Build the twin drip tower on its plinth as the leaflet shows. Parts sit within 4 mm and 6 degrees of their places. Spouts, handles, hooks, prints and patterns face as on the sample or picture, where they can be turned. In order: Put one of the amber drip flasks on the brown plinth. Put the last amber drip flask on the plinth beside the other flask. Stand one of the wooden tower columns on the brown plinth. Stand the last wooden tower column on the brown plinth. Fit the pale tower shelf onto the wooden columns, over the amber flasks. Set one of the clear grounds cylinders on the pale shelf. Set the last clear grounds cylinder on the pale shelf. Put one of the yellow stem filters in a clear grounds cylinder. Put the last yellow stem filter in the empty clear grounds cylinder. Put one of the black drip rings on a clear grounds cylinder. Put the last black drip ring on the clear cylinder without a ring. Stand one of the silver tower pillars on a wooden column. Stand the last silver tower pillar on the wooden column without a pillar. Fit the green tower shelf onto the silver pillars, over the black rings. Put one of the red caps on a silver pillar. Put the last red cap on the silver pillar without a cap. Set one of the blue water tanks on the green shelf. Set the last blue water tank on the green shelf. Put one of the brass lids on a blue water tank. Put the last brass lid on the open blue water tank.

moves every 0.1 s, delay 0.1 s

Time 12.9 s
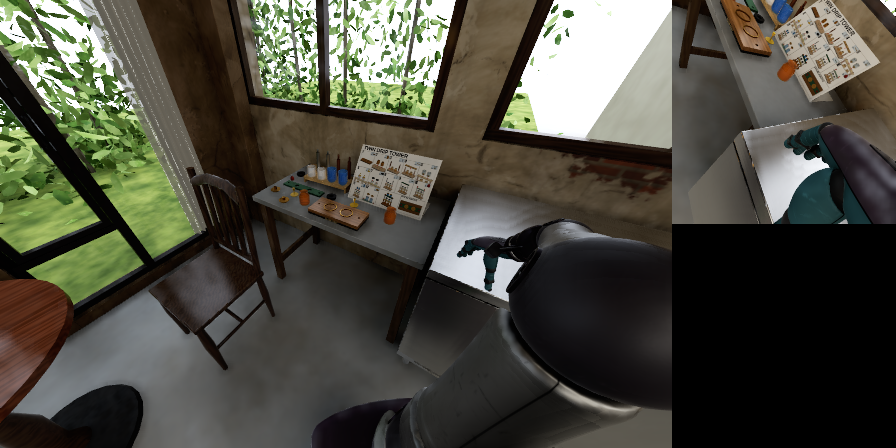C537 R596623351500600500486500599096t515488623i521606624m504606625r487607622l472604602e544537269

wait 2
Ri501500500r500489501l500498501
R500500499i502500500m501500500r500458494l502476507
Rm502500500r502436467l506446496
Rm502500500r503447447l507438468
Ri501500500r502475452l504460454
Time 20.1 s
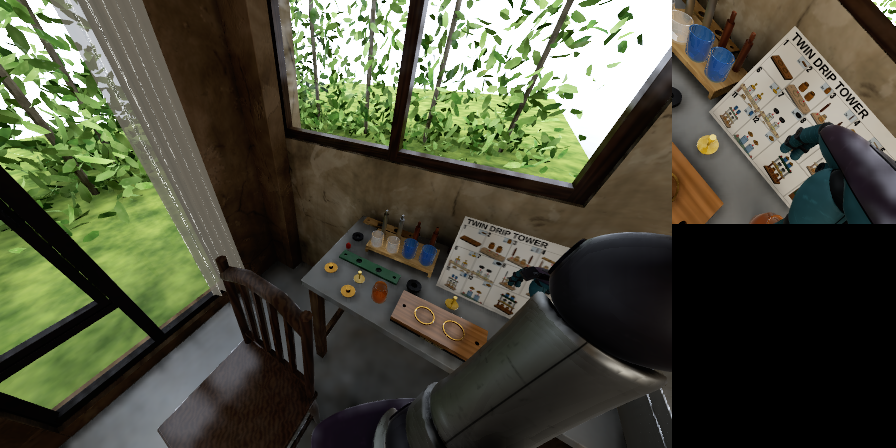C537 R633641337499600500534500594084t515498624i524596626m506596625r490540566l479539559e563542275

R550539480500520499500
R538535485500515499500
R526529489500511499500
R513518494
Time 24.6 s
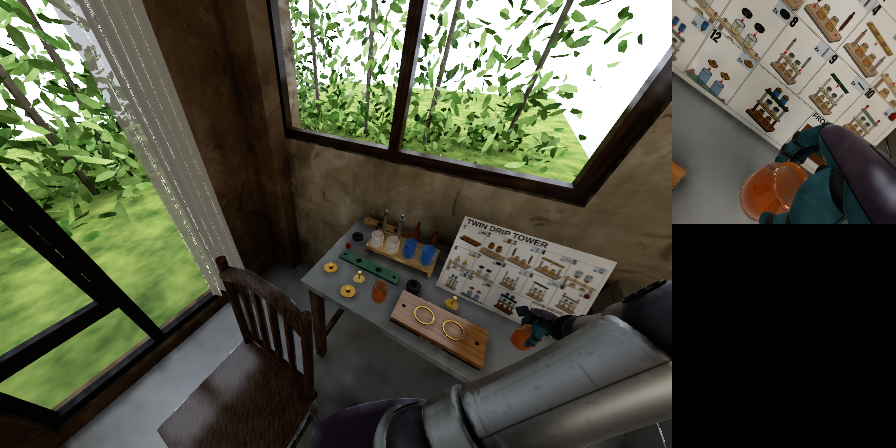C537 R645674333500600500552500585049t515512624i524576625m506577625r490540560l479540554e585554274

R440479508500483500500t500518498r500501497l500501498
R436484508500482500500
R435488509500481501500
R434491509500481501500r500501499l500501499
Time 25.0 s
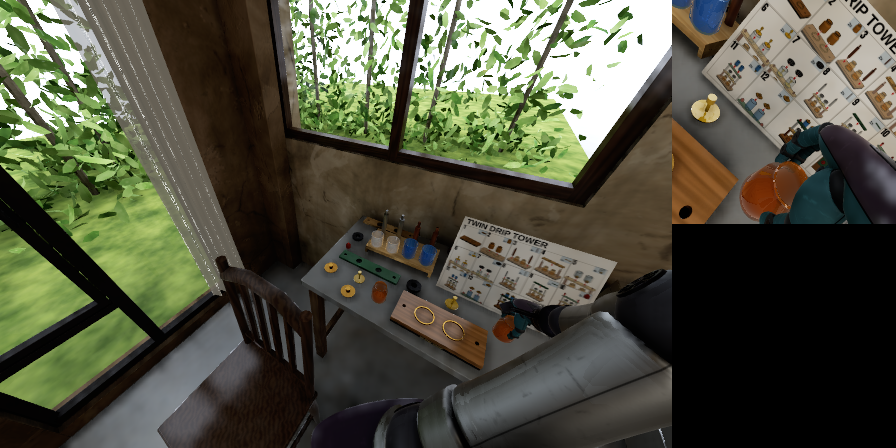C537 R629667335500600500538500593049t515512624i524576625m506577625r490541558l479540552e577549272

R436494509500481501500
R438497508500482500500
R447502507500485500500r499501499
R460507505500489500500
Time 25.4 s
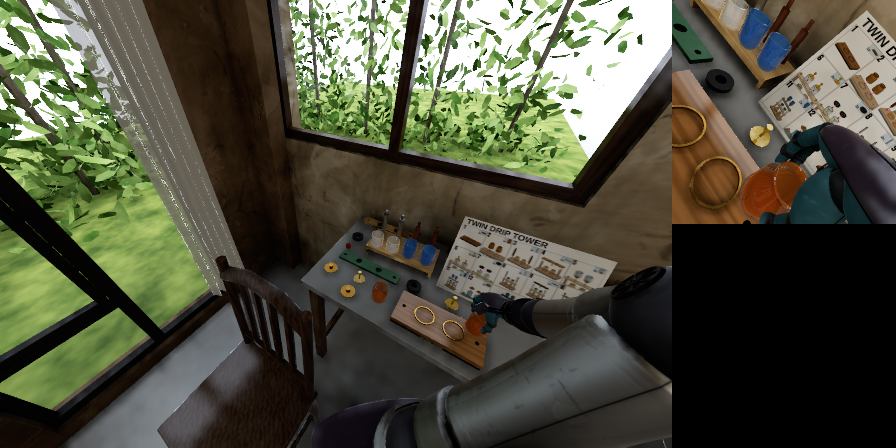C537 R608665338500600500517500599049t515512624i524576625m506577625r490542557l478541551e570545269

R475509503500493501500
hold
hold
hold
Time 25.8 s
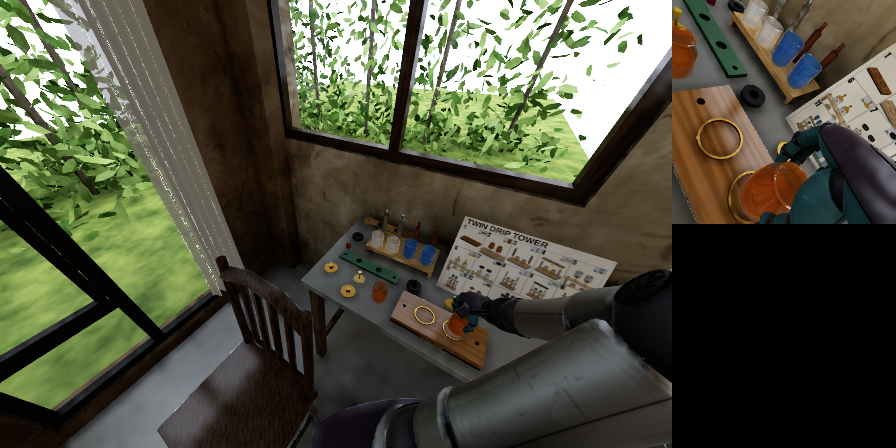C537 R597667340500600500507500600049t515512624i524576625m506577625r490542556l478541551e571545268

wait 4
R500500500
hold
hold
hold
R499506500501500499500e507503500
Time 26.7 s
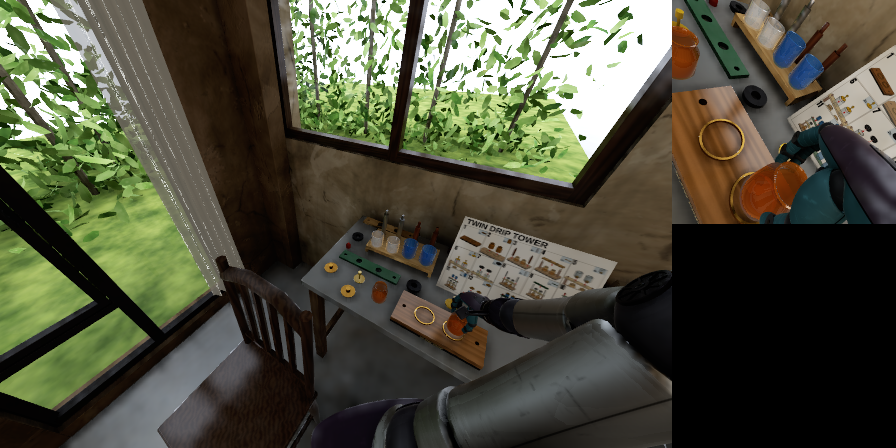C537 R597668340499600500506500600049t515512624i524576625m506577625r490542556l478541551e571545268

R499511500501500498500e515507497
R499514500e519510495
R500512499
R499509499
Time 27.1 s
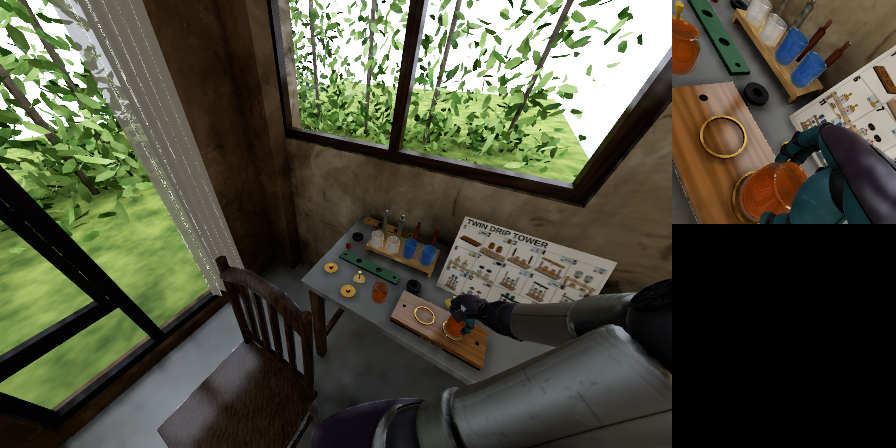C537 R597671340501600501506499600049t515512624i524576625m506577625r490542556l478541551e575547268

R499507499
R499505500
hold
hold
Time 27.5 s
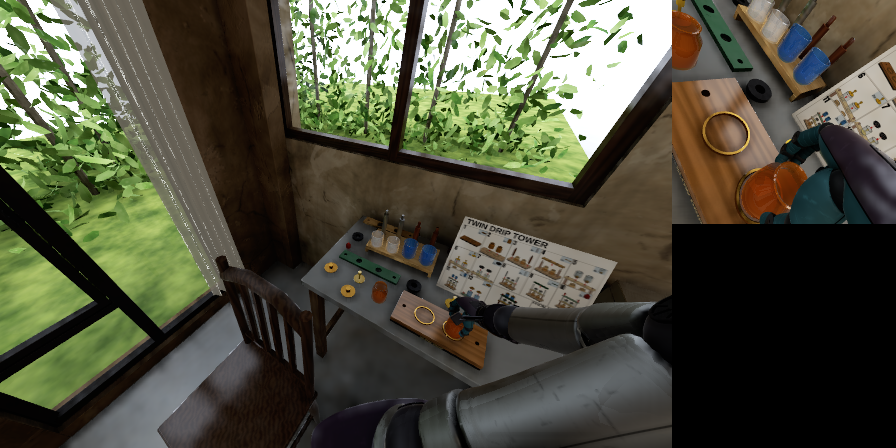C537 R597674340501600501506499600049t515512624i524576625m506577625r490542556l478541551e580550266

hold
Rt501514499i499494499m500493499
R500499499t500505500i500498500m500498500
Rt500499500i500501500m500501500
R500497499t500497500i500503500m500503500
R500492500t500495500i500505500m500505500
R500485500t500491500i500513500m500512500r500500503l500499502
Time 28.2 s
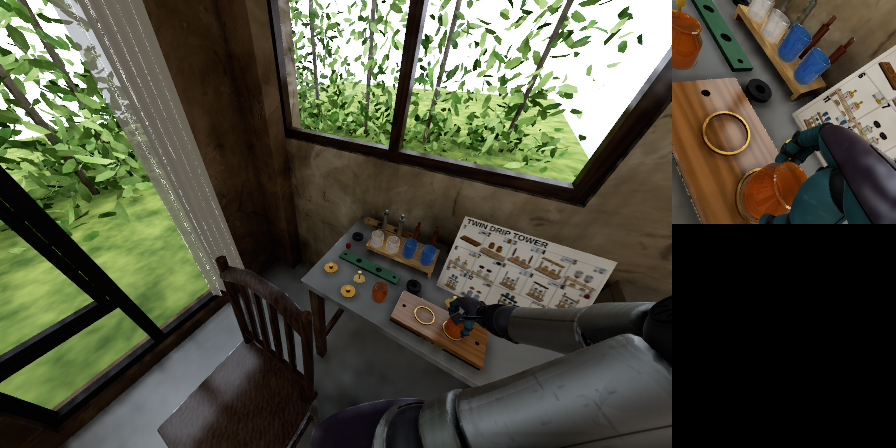C537 R597674340501600501506499600053t515510625i524578626m506579626r490542556l478541551e579549266

R499475500t500495500i500510500m500509500r500499504l501498505
R496466502t500499500i500506500r500498507l500499504
R487465508r500500504
R475470516r500500503l500500502
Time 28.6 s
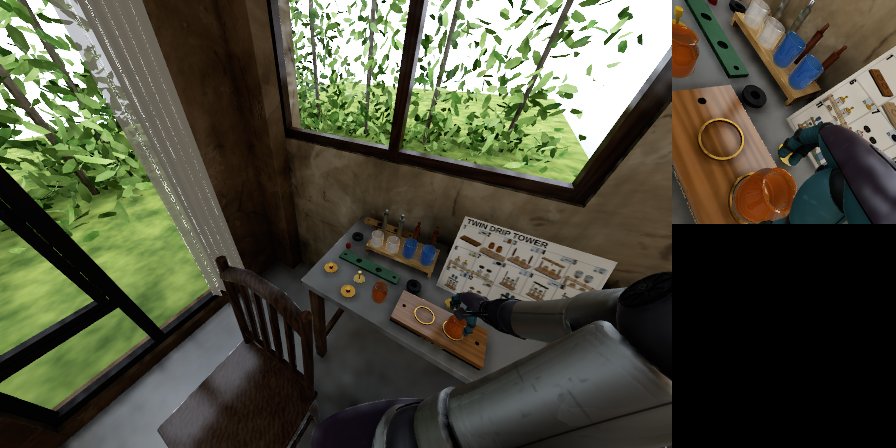C537 R596665341501600501506499600069t515504625i524589626m506589626r490541562l478540555e566543269

R461481524r500500502
R451490531r500500502
R445498535m500499500r500500502l501500502
R443502537r500500502
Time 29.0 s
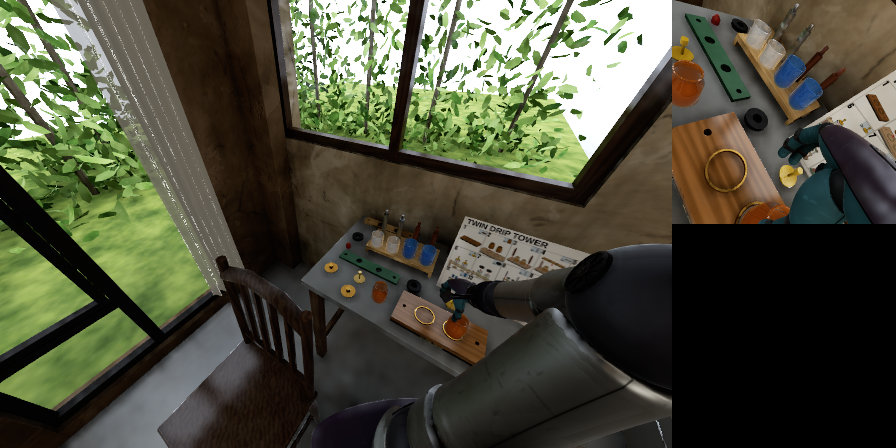C537 R584659349501600500506499600068t515505625i524588626m506589626r490541564l478540557e557540272

R442505537
R442507537r500499501l500500501
R443509536500500501500l500499501
R444511536
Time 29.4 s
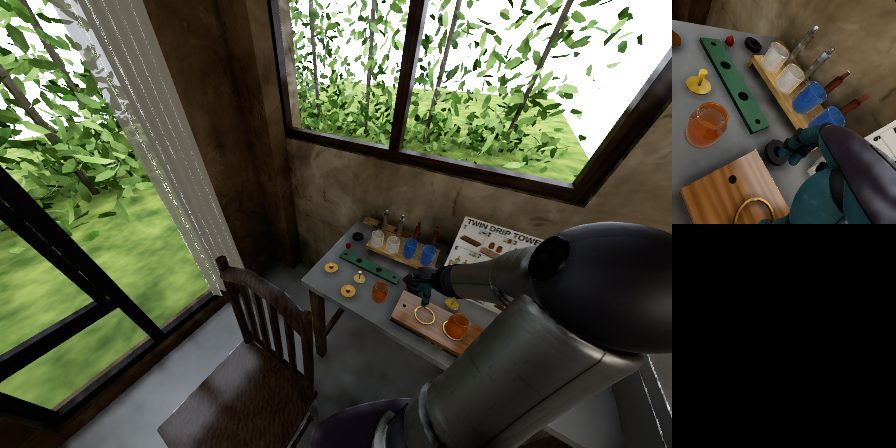C537 R565661362501600500506500600068t515505625i524588626m506588626r490541566l478540559e554541281

R445513535
R449515532500500500500
R460516525
R472515517
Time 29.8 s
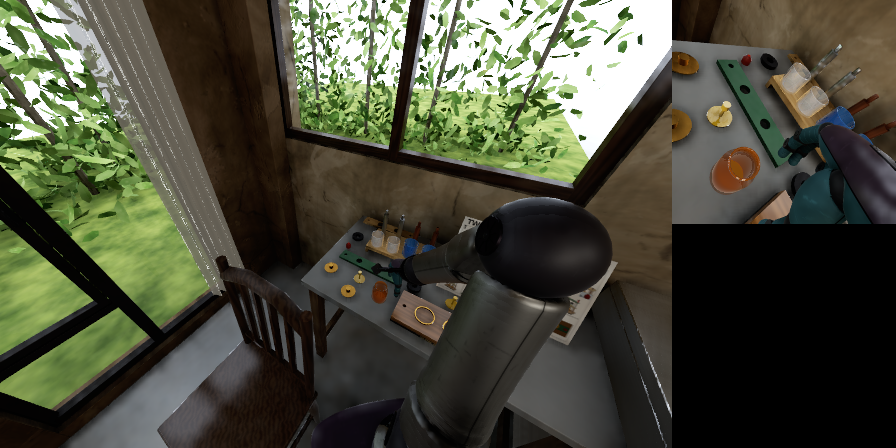C537 R547666373500600500507500600068t515505625i524588626m506588626r490540566l478539560e548543294

R485510509
hold
hold
hold
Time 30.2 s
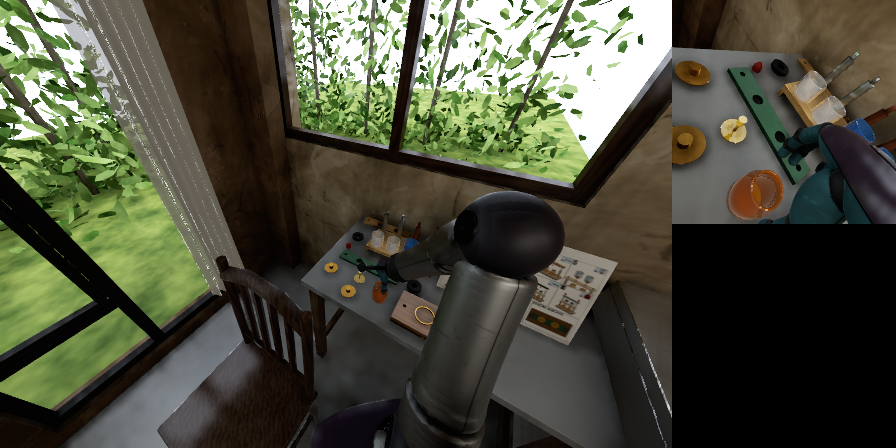C537 R542669376500600500507500600068t515505625i524588626m506588626r490540566l478539560e549545298

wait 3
R501500499
hold
hold
R501499499
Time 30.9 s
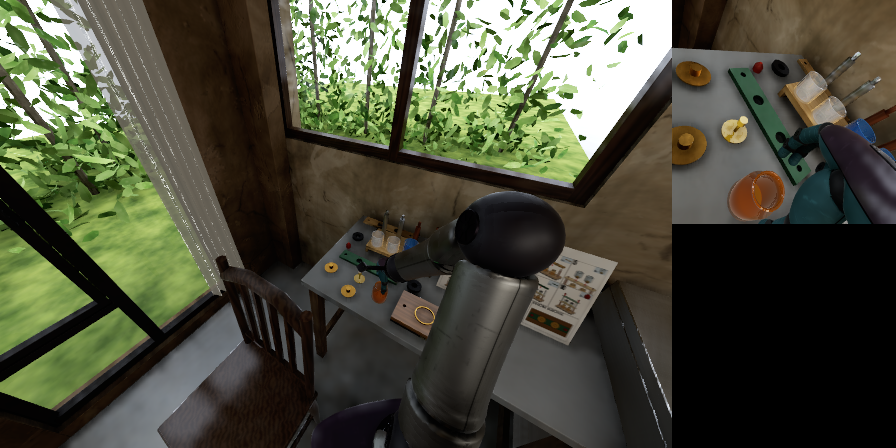C537 R542669376500600500507500600068t515505625i524588626m506588626r490540566l478539560e550545298

hold
hold
R501508499
R501517499
R500525499500500501500
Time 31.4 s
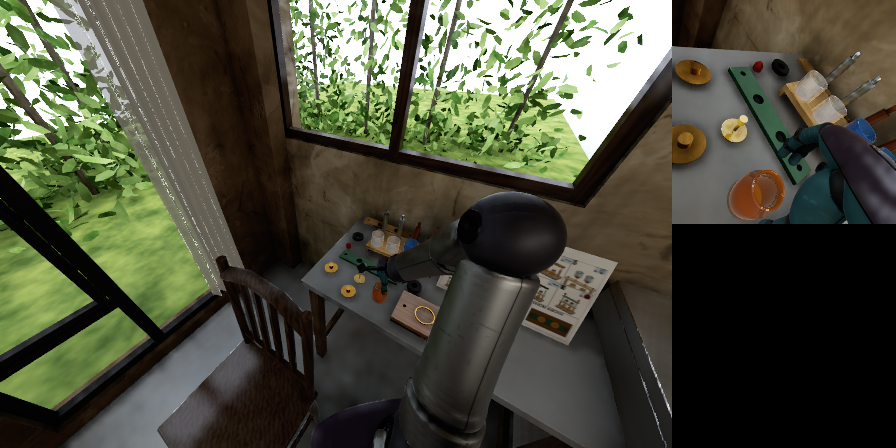C537 R542670376501600500507500600068t515505625i524588626m506588626r490540566l478539560e551546298

R500527499
R500524499
R500518500
R499511500
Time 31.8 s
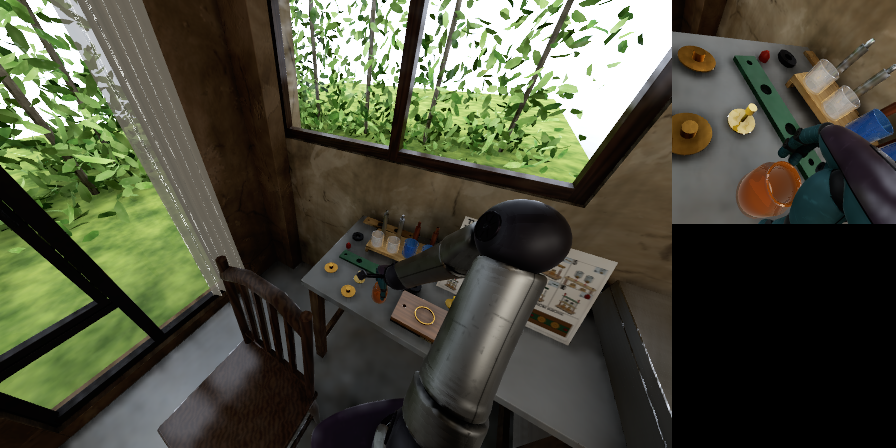C537 R542680376500600499507501600068t515505625i524588626m506588626r490540566l478539560e562553305

hold
hold
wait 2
Rt500511500i500489500m500488500
hold
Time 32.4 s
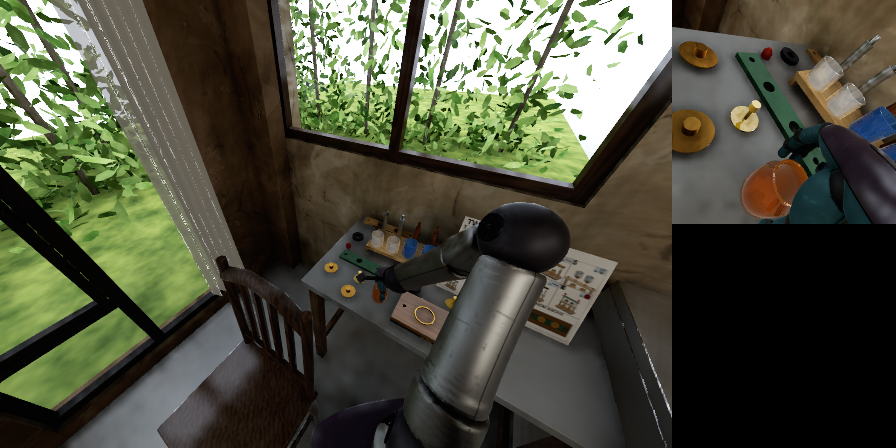C537 R542681376500600500507500600068t515505625i524588626m506588626r490540566l478539560e564555306

Rt500510500i500489500m500488500
Rt500498500i500494500m500499500
Rt501504499i499498499m500497498r500500499
Rt501513499i499496499m500494498r500500497l501501498
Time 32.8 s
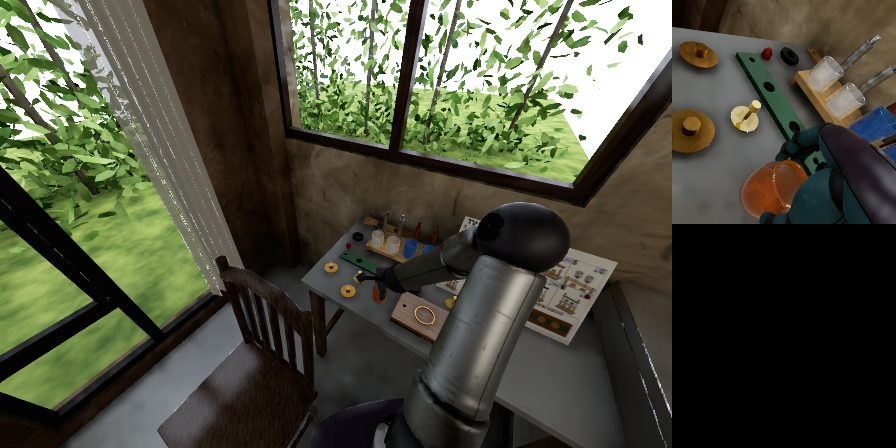C537 R542681376500600500507500600052t514511625i524578626m506578626r490540566l478539560e564555306

Rt502520498i499494499m500492498
Rr500500497l501501497
R501493499t501519497i499491499m500490498r500500497
R501484498t500518497i499490499m500489498l501500498
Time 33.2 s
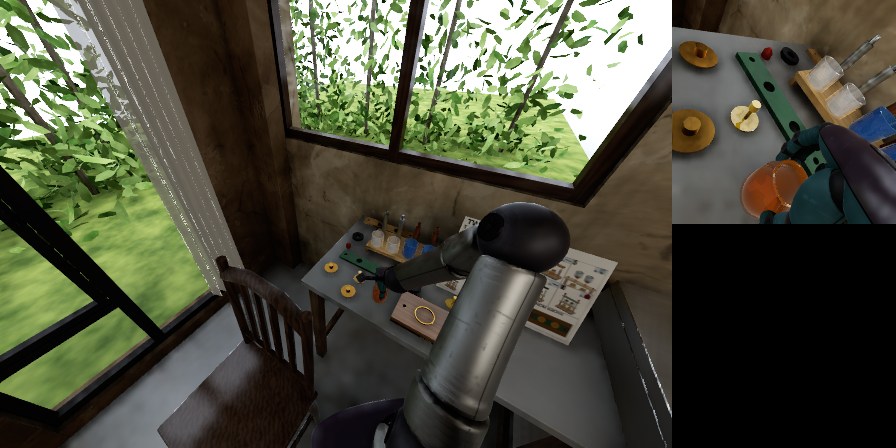C537 R542681376500600500507500600050t515514625i524578625m506578625r490540563l479540557e564555306

R507472494r500500497l500500498
R516462488l500500498
R529460480
R541466473r500501497l500501498
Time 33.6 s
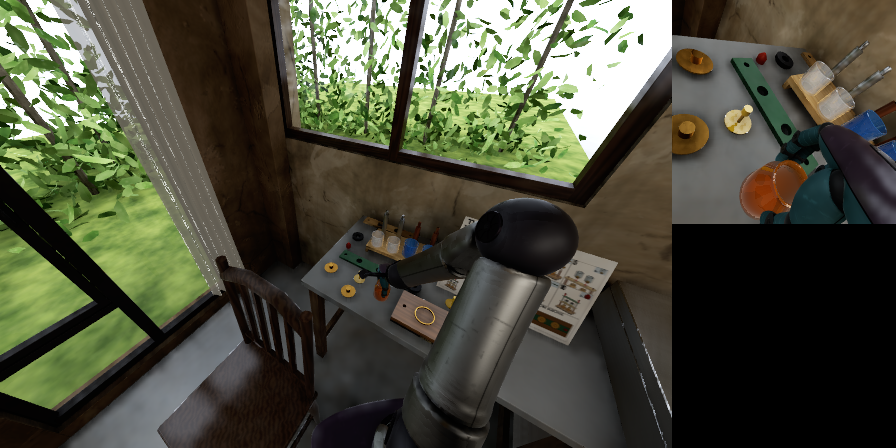C537 R544674375500600500506500600049t515513625i524578626m506578626r490540560l479540555e558549300

R550476467
R555486463
R556493462r500501498l500501498
R554499463
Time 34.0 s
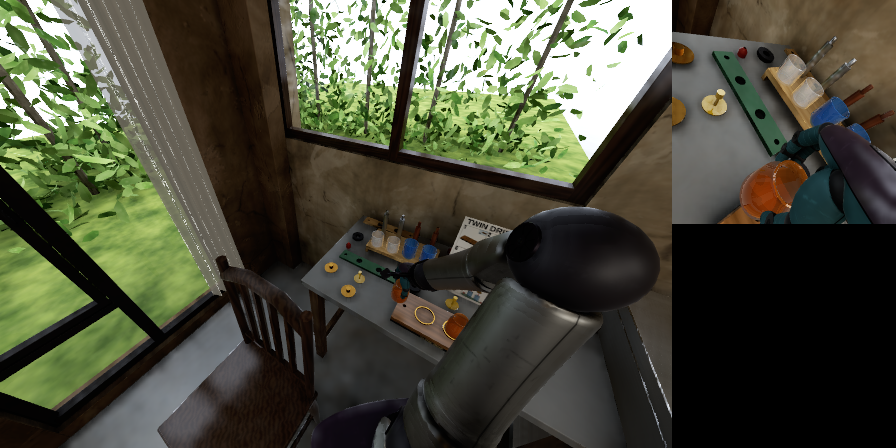C537 R561664364500600500507500600049t515513624i524577626m506578626r490541558l478541553e561543281

R546505468
R534510477r500502499
R521510486
R511507493
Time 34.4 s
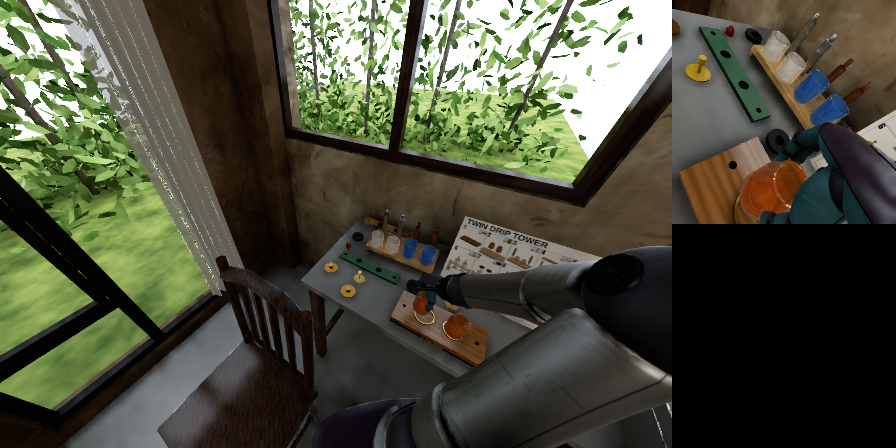C537 R575666354500600500506500600049t515513624i524577626m506578626r490542556l478542551e572546272

hold
hold
hold
hold
hold
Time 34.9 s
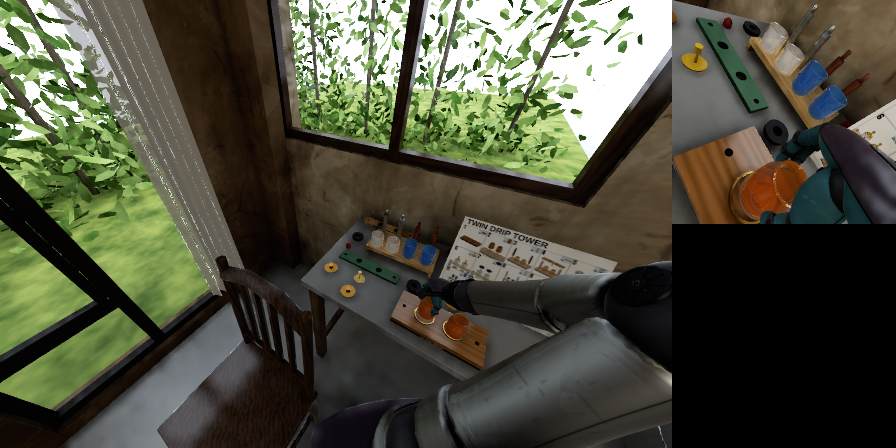C537 R577668353500600500507500600049t515513624i524577626m506578626r490543556l478542551e573546272

hold
R499499500
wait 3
R499506499501500499500
R499512499
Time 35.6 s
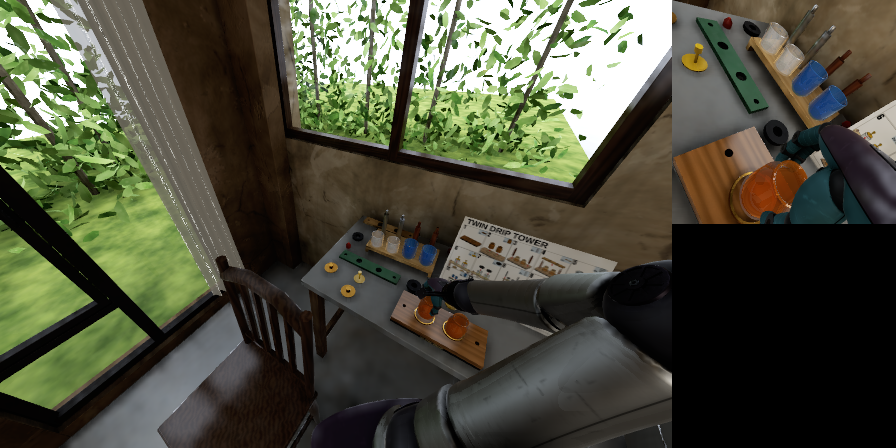C537 R577668353500600500507500600049t515513624i524577626m506578626r490543556l478542551e574547272

R499514499
R500512500
R499510500
R500508499
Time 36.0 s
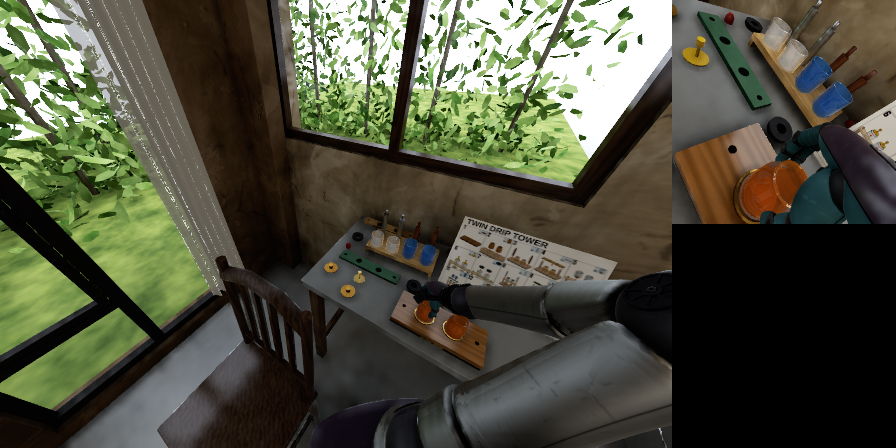C537 R577673353501600501507499600049t515513624i524577626m506578626r490543556l478542551e580551272

R499505499
R500502499
hold
hold
Rt500509499i500496499m500495499
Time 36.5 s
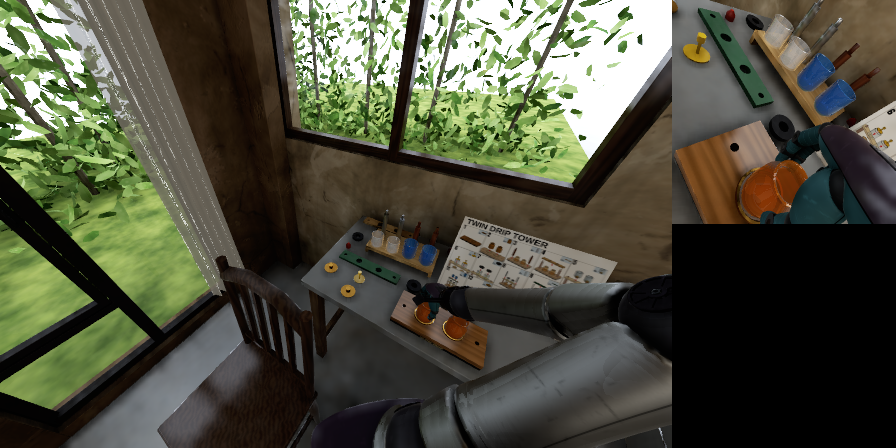C537 R577674353501600500507499600052t515512624i524578626m506578626r490543556l478542551e582552273

R500499500t501500500i500500501m500499500
Rt500498500i500502500m500502500
R500497499t500496500i500504500m500504500
R499492499t500492500i500511500m500511500r500499502l500499501
R499485499i500510500r500496503l500500503
R499474501t500496500i500506500m500506500r500499505l500499503
R500465504t501500500m500501499r500499504l501498506
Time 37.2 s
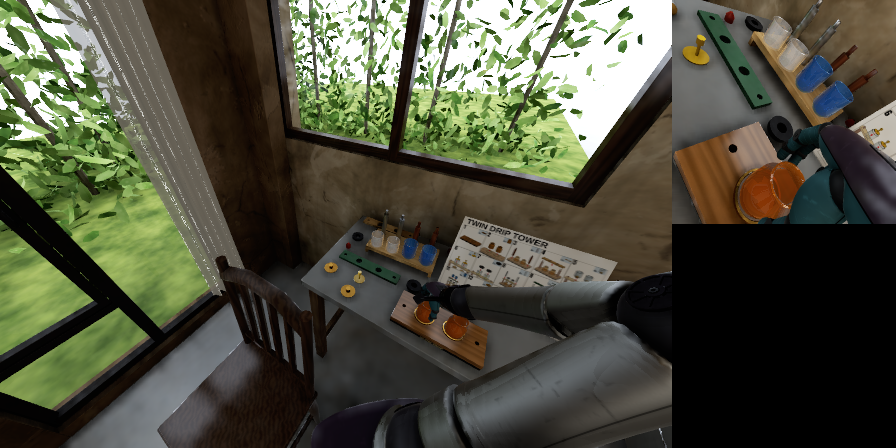C537 R577671353501600501506499600069t515504624i524588626m506588626r490541558l478541553e576548272

R502460516t500501500r499501505e443475508
R504459529t500501500r500499505l500500503e445481518
R506461544r500499504l500500502e457489527
R508464554r500500502e472497531
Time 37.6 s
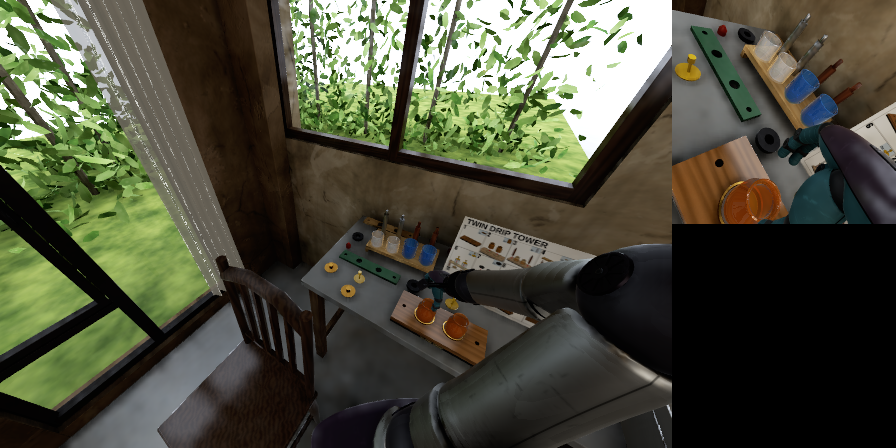C537 R578658359501600500507500600068t515505624i524588626m506588625r490541564l478540558e560541276

R509468559r500500501e485503535
R510472562l501500501e493507537
R510475563e497511539
R510477563e500514540
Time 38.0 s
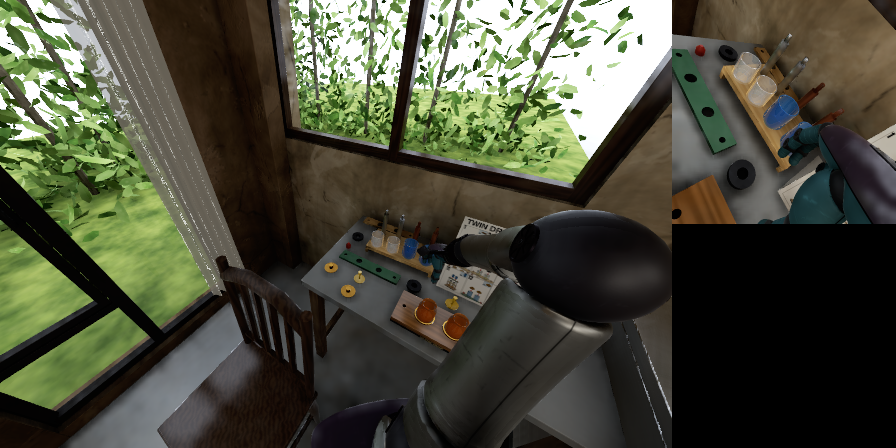C537 R581649376500600500506500600068t515505624i524588626m506588625r490540566l478539559e556542285

R509478564e501517541
R509479564
R510482565500500500500
R510485565
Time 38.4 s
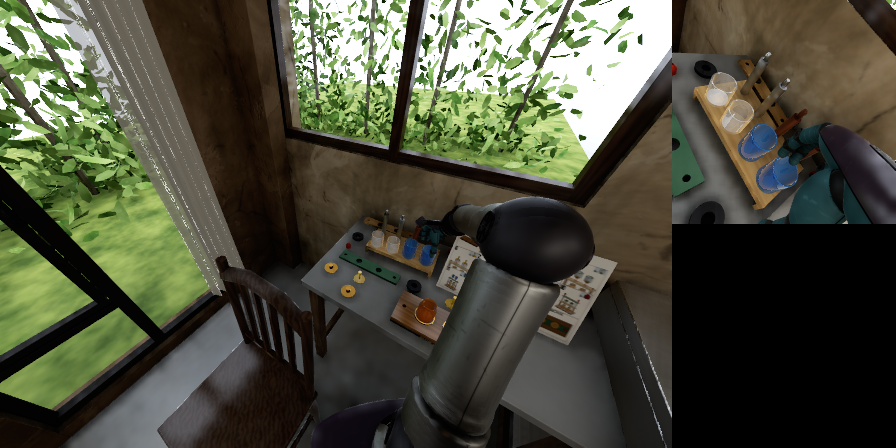C537 R584642398500600500506500600068t515505624i524588626m506588625r490540566l479539559e556547298

R510491566
R510498565
R510510563
R509523557
